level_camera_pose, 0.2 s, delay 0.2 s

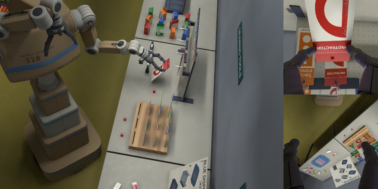R -293 1136 1042, 5 100 -8, 84 0 54, 126, tips 0 -74 146, 0 74 147. L 248 1567 1331, 83 55 -7, 5 6 100, 61, tips 0 40 145, 0 -38 146. Base. Camera 1729, 6 82 57, 100 -7 0
R427784510505600492584500554126t500500500i500500500 L562892583583555493505506600061t500500500i500500500 B500500500

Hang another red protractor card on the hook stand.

L564884586596526489511503599046t500480496i500532491
